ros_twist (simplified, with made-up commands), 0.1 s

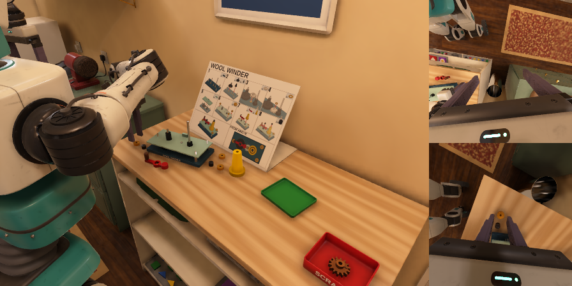R 497 97 886, 0 0 -100, 100 -3 0, 36. L 363 369 1133, 0 0 -100, 0 100 0, 128. Base. Camera -193 -625 1454, 74 40 -54, 46 -89 -3

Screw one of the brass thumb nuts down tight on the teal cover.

right_twist: {linear: {x: -0.003, y: 0.009, z: -0.034}, angular: {x: 0.00, y: 0.00, z: 0.00}}
right_gripper: {position: 0.036}
left_twist: {linear: {x: 0.000, y: 0.000, z: 0.000}, angular: {x: 0.00, y: 0.00, z: 0.00}}
left_gripper: {position: 0.128}
cmd_vel: {linear: {x: 0.000, y: 0.000}, angular: {z: 0.00}}
